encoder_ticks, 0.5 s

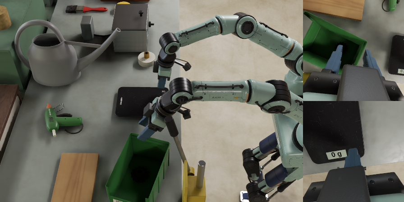R joints -17 45 4 53 -28 73 22, 533 -74 61, 15 0 -99, 0 -100 0, 0. L joints -5 31 -8 47 -12 62 -7, 584 285 204, 54 -1 -84, -1 -100 0, 52. Torso joints 296. Camera 499 1141 1262, 4 -68 -73, -100 -4 -2
1859,2565,2091,2655,1735,2884,2302,0,1988,2396,1955,2578,1912,2755,1973,52,296

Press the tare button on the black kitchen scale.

1871,2577,2086,2695,1732,2830,2312,0,1988,2396,1955,2577,1912,2755,1973,52,296
